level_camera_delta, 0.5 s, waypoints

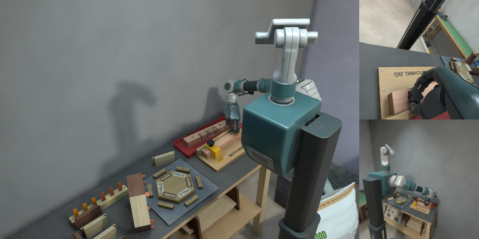R 242 1104 1422, 1 100 0, -2 0 -100, 32, tips 16 22 125, 24 69 126, 6 69 126, -10 40 66, -21 39 60. Base. Camera 1186, -3 59 81, 100 5 0

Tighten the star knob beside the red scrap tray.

R502501501502592501479t505543481i497477492m499477490r500500495l501501495 B500500500
